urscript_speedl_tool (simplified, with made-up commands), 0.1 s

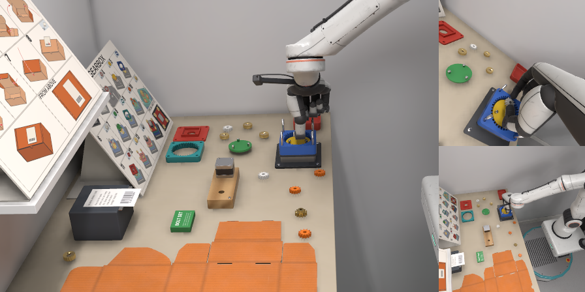R 136 824 1699, 0 100 2, 10 -2 99, 8, tips 24 44 155, 25 85 158, 9 62 96, -14 59 85, -30 57 77. Base. Camera 1677, -4 44 90, 100 9 0

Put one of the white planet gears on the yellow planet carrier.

speedl(in_tool([0.000, 0.000, 0.000, 0.00, 0.00, 0.00]), a=5)
rq_move(238)
set_thumb([0.000, -0.016, 0.000])
set_index([0.000, 0.015, 0.000])
set_middle([0.000, 0.000, 0.000])
set_ring([0.000, 0.000, 0.000])
set_little([0.000, 0.000, 0.000])
set_base([0.000, 0.000, 0.00])
